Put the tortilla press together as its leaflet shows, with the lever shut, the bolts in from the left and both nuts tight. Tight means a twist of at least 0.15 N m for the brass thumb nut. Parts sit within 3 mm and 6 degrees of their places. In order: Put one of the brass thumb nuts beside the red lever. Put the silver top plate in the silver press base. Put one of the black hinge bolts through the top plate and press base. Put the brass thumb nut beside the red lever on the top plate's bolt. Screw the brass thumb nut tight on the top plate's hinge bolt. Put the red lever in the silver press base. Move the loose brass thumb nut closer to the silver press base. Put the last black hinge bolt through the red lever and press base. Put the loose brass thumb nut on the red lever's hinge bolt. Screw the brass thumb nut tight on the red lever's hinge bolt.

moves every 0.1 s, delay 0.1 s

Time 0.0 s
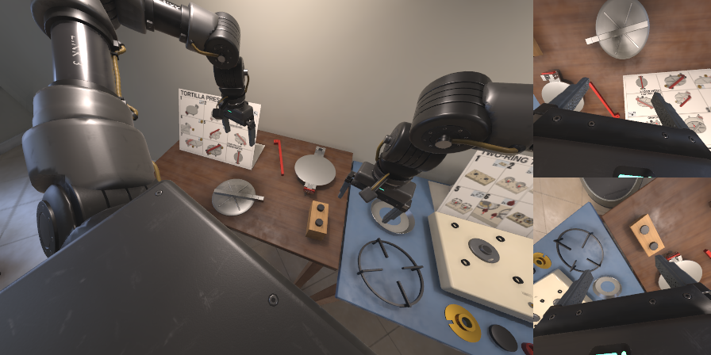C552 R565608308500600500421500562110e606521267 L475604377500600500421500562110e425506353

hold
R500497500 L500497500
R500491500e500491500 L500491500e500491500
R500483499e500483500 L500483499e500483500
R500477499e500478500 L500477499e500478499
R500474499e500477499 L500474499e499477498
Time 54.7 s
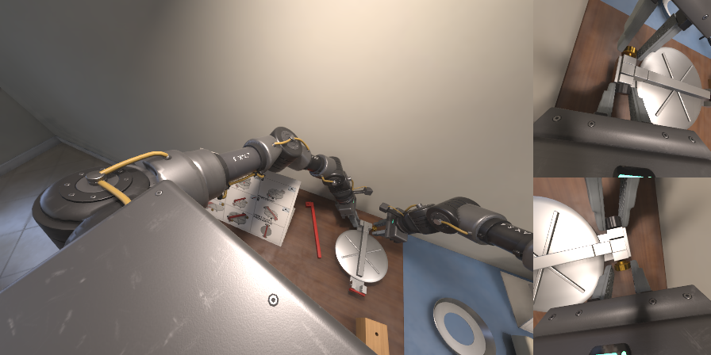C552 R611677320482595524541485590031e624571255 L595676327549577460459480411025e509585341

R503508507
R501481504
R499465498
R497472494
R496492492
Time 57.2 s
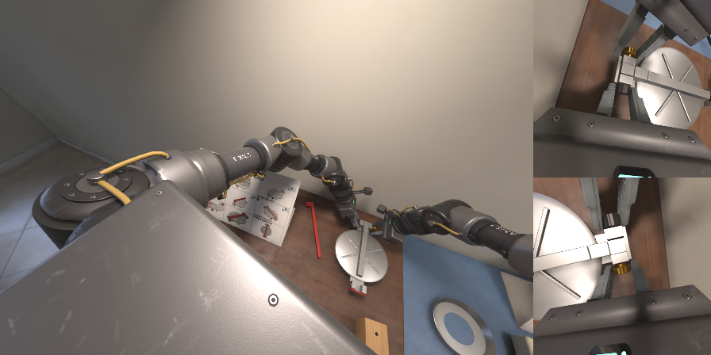C552 R611682321482595524541485590031e621575256 L595676327549577460459480411025e508585341

R502481504
R499465498
R497472494
R496492492
R498519496
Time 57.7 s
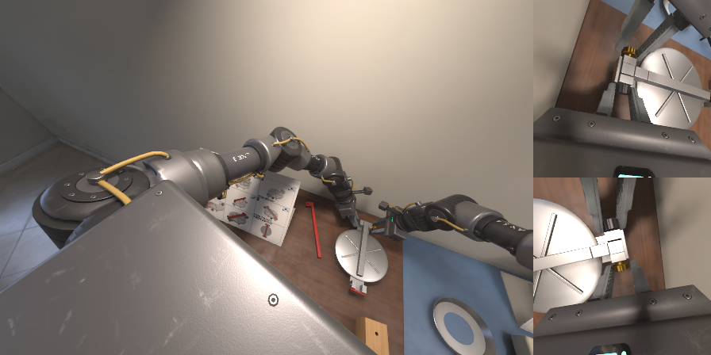C552 R611675321482596523540486590030e624569255 L595677328550577460460480411025e508586341

R500535501
R502528505
R502507507
R501481504
R499464498
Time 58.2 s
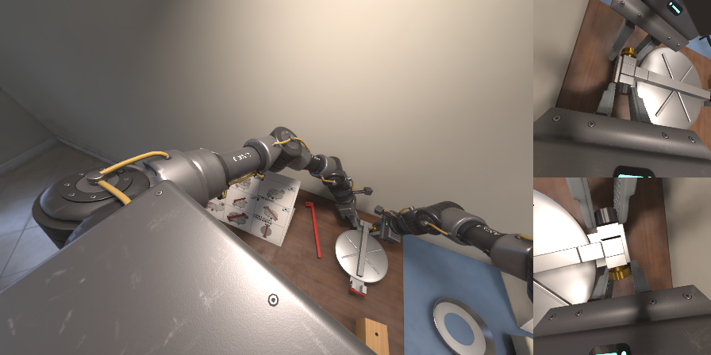C552 R611684322481596523541486590030e619577257 L595676327550577460460480411025e508585341

R497472493 L500499499500500500500
R496492492
R498519496
R500535501
R502527505 L500500500
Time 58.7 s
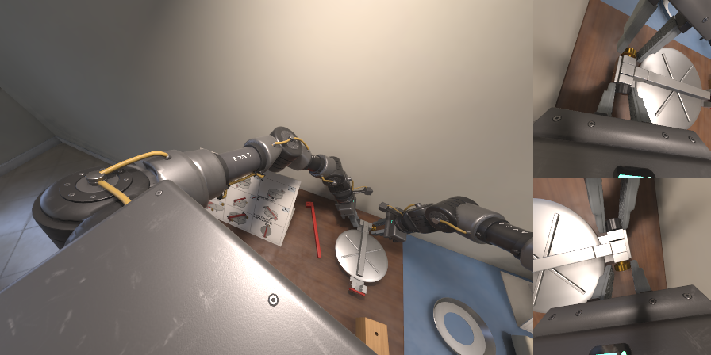C552 R610677321482595524541485590031e623571255 L595676327549577460460480411025e508585341

R503507507
R501481503
R499465498
R499473496
R499490496
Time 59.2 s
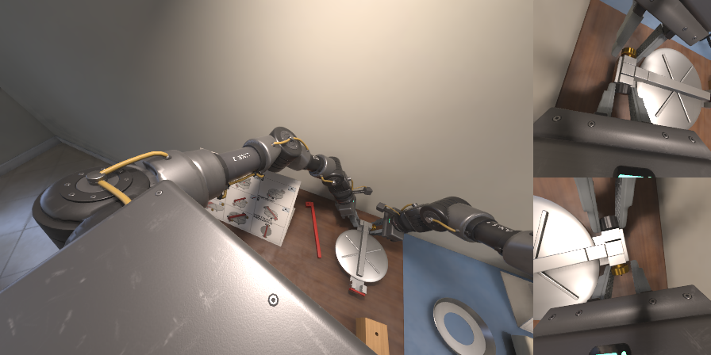C552 R611677322481596523540486590031e622571256 L595676328550577460460480411025e508586341

hold
R499501499
hold
hold
R498499497
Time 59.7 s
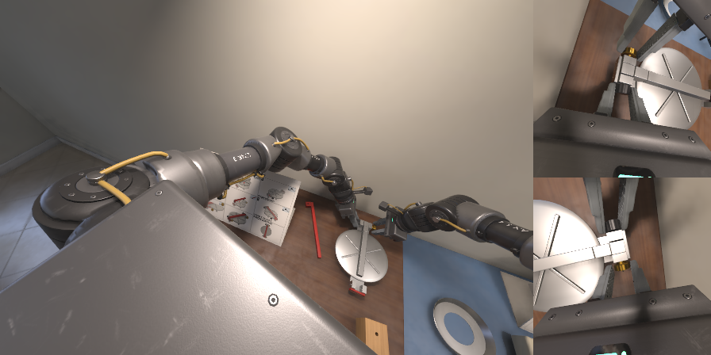C552 R610675321482596523541486590030e624569255 L595676327550577460460480411025e508586341

R498502495
R499519498
R500535501
R502527505
R503508507
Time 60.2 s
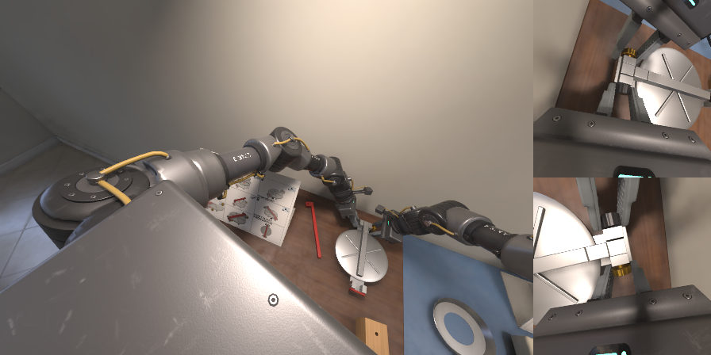C552 R610683321481595523541486590031e621575256 L595676327550577460460480411025e508585341

R502481504
R499465498
R497471494
R496492492
R498518496
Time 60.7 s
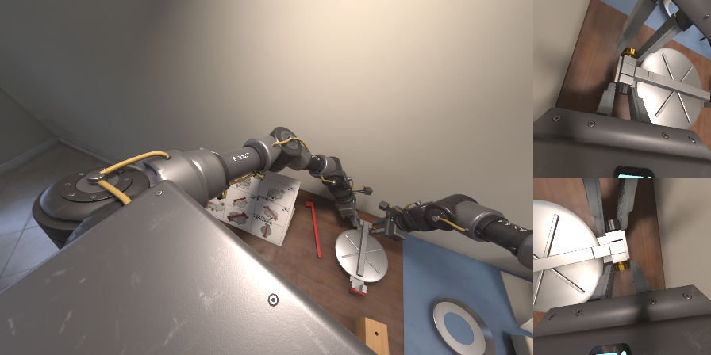C552 R610675321482596523540486590030e623569256 L595676328550577460460480411025e508586341

R500535501
R502528505
R503508507
R502482503
R499464499
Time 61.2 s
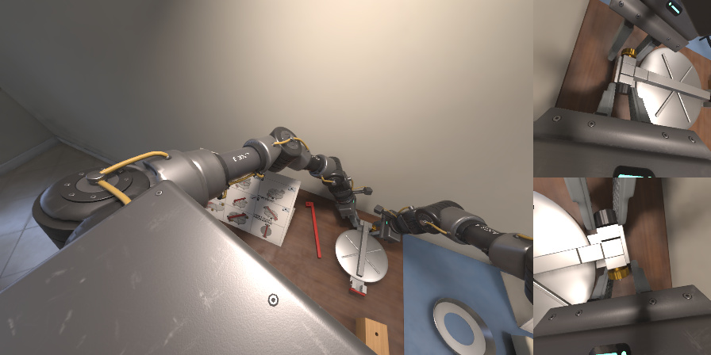C552 R611684322481596523541487590031e619577258 L595676327550577460460480411025e508586341

R498471495
R496491492
R498515496
R500534501
R502529504
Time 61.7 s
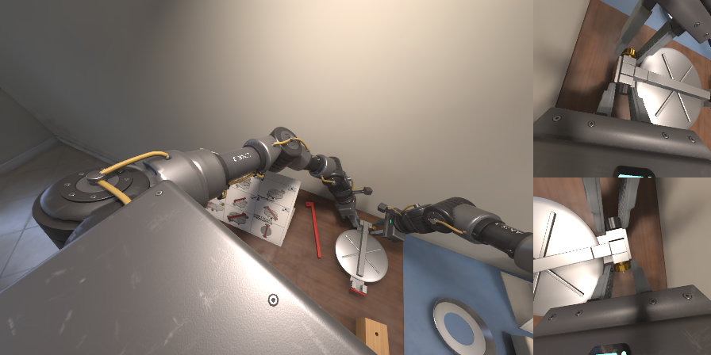C552 R610679321482595524541486590031e623571255 L595676328550577460460480411025e508586341

R502508507
R501484503
R499467499502500498500
R500478499512500494500
R500498500522500490500
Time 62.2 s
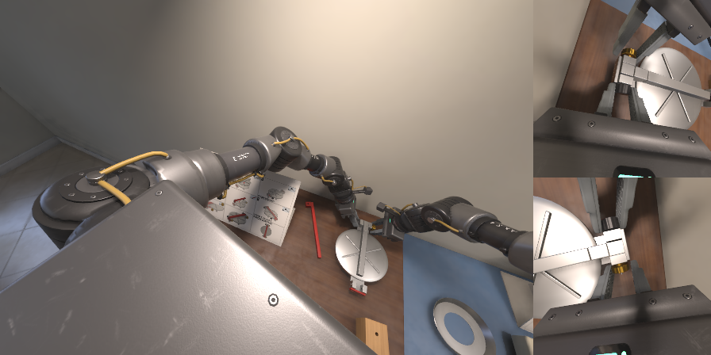C552 R611677322484595526540483590031e622572256 L595676328550577460460479411025e508585341

R500504501527500489500
R500501501526500489470
R501499500516501493500
hold
hold
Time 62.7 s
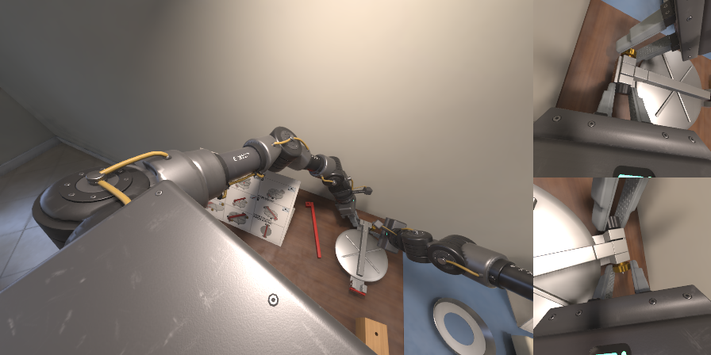C552 R611677323499580559534445576027e632577240 L595677328550577460460480411025e508586341

hold
R498501498495499503500
R498501498488499506500
R498502498484500507500
R498501497483500507500
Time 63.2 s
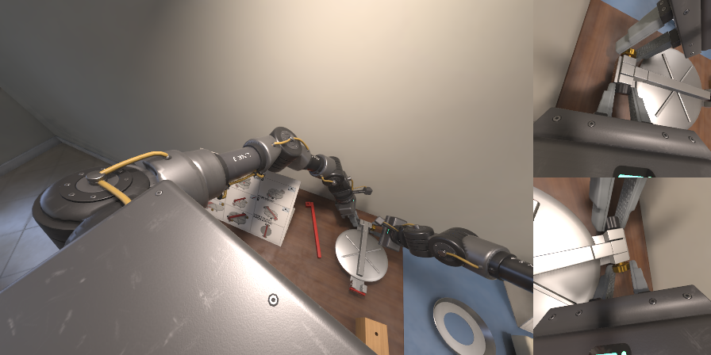C552 R611678322494586551536455581027e631576243 L595677328550577460460480411025e508586341

R498501497486500506500
R499500497490500505500
R499500498494500503500
R499500498
hold
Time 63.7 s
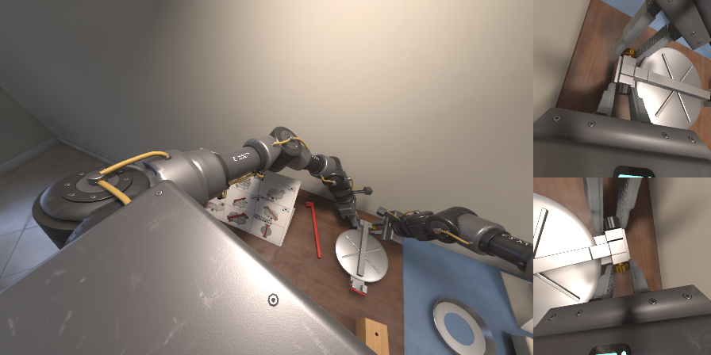C552 R611678322486593534540474588027e626572250 L595676328550577460460480411025e508585341

hold
R499500498494500502500
R499500497488500505500
R498501497486500506500
R499501497488500505500
R499501498492500503500
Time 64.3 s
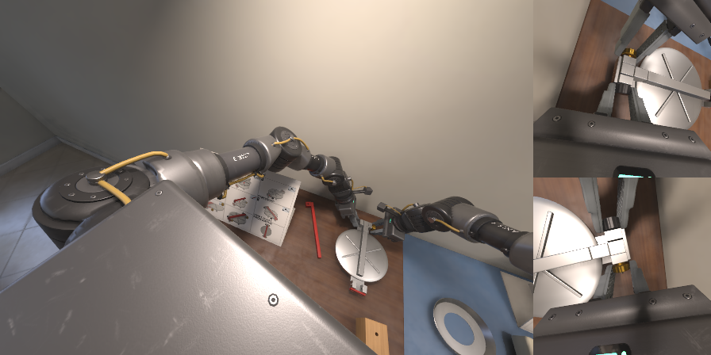C552 R610678321481596521541489591027e621572257 L595676327550577460460480411025e508585341

R499500498495500502500
hold
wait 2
R500499499
hold
hold
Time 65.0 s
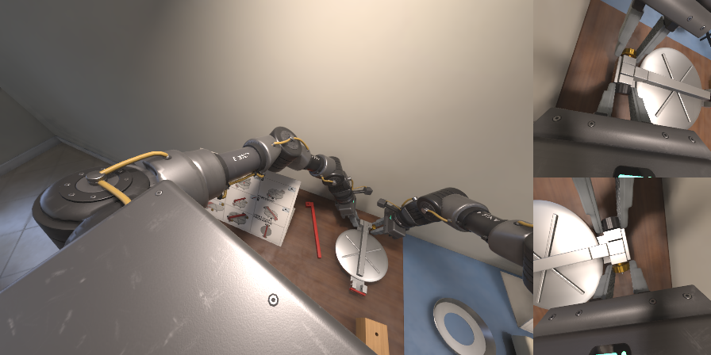C552 R610678321477597512541498591027e616573261 L595676327550577460460480411025e508585341

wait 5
R500499499500500500514
R500499499500500500504
R500498498501500499500
R499494496507500497500
R498494495511500495500
R499512497508500497500
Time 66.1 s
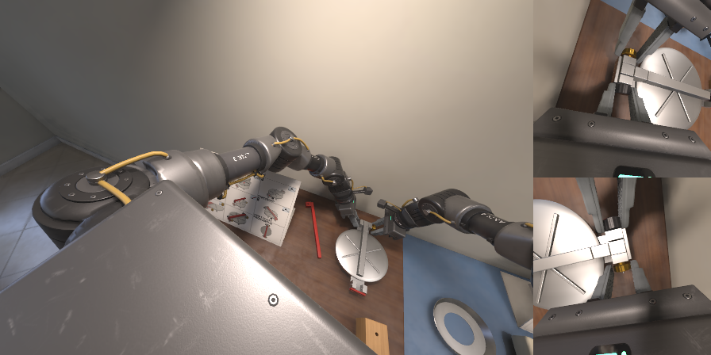C552 R610677320479596516541493591032e620572258 L595676327550577460460480411025e509585340

R500528501
R501524505
R501505507
R501481503
R499465498
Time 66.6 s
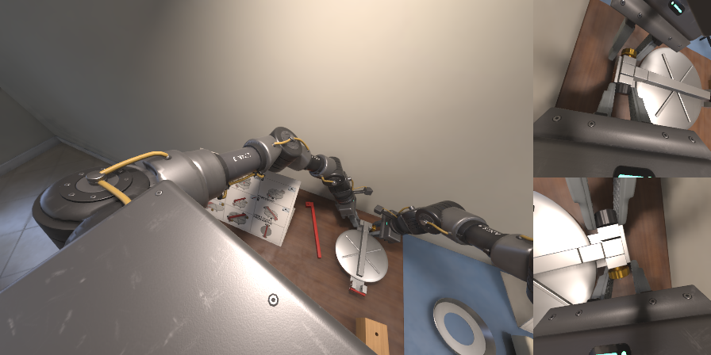C552 R611684322482596523541486590031e619577257 L595676327550577460460480411025e508585341

R497472493
R496494492
R498520496
R500535501
R501528505
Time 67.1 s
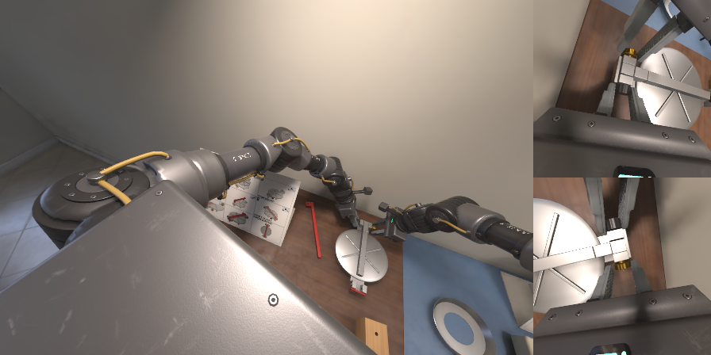C552 R610677321482595524541485590032e623572255 L595677328550577460460480411025e508586341

R502509506
R500482503
R499467498502500498500
R499480498513500494500
R500498500523500490500
